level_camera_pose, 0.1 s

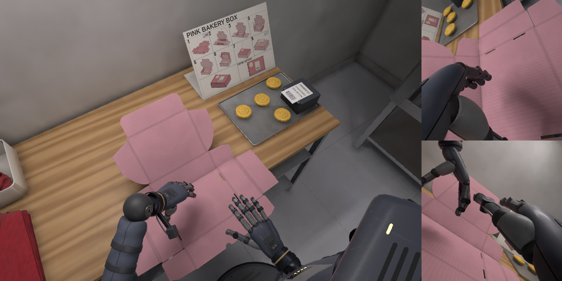R 94 839 224, -48 64 60, -40 -77 50, 38, tips 73 86 86, 25 134 107, 4 145 110, -17 142 101, -40 122 86. L -102 844 281, 0 100 0, -67 0 -74, 96, tips 15 12 123, 21 -106 124, 4 -107 125, -13 -107 121, -28 -105 102. Base. Camera 1728, 0 84 54, 100 0 0
R524710306452564560460423550038t500500500i500500500m500500500r500500500l500500500 L474711320500600500433500426096t500500500i500500500m500500500r500500500l500500500 B500500500

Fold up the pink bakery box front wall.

R524710306452564560460423550090t460412539i497474516m500470514r504473518l509487513
